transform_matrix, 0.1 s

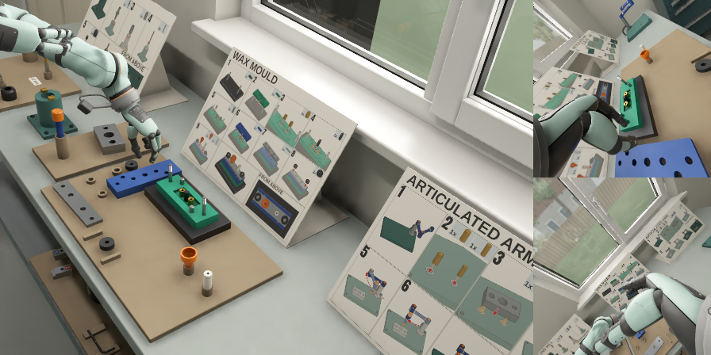R 352 101 501, 20 96 -18, 88 -26 -40, 81, tips 13 -10 103, 18 89 104, 3 90 105. L 522 312 108, 1 0 -100, -76 65 -1, 10, tips 13 -23 105, 13 -56 106, 5 -37 62. Camera 419 -736 827, 28 76 -59, 95 -29 9
right matrix: 0.428 0.881 0.201 0.352 0.075 -0.256 0.964 0.101 0.901 -0.398 -0.175 0.501; gripper: 0.081; thumb: 0.013 -0.010 0.103; index: 0.018 0.089 0.104; middle: 0.003 0.090 0.105
left matrix: -0.653 -0.757 0.007 0.522 -0.757 0.653 0.000 0.312 -0.005 -0.005 -1.000 0.108; gripper: 0.010; thumb: 0.013 -0.023 0.105; index: 0.013 -0.056 0.106; middle: 0.005 -0.037 0.062

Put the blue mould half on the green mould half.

right matrix: 0.427 0.882 0.201 0.352 0.073 -0.256 0.964 0.101 0.901 -0.397 -0.174 0.501
left matrix: -0.764 -0.645 0.006 0.507 -0.645 0.764 -0.002 0.319 -0.004 -0.005 -1.000 0.096; index: 0.012 -0.056 0.106
